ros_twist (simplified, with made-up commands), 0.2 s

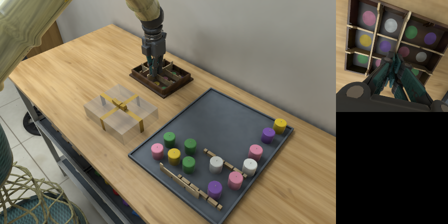R 773 -9 50, 0 0 -100, 14 -99 0, 2. Base. Camera 307 -778 675, 40 60 -69, 81 -58 -3

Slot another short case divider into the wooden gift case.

twist: {linear: {x: 0.000, y: 0.000, z: -0.023}, angular: {x: 0.00, y: 0.00, z: 0.00}}
gripper: {position: 0.000}
cmd_vel: {linear: {x: 0.000, y: 0.000}, angular: {z: 0.00}}
